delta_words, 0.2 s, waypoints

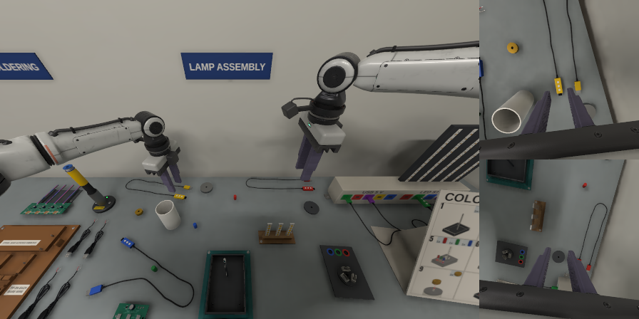R 186 334 331, 0 100 0, -4 0 100, 36. L -249 477 398, 0 100 0, 21 0 98, 36. Base. Head 0 41. Camera 560, 0 66 75, 100 0 0

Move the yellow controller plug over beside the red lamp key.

R right 0 L right 1 down 25 near 1 tipaway 0 close 6 B500500500
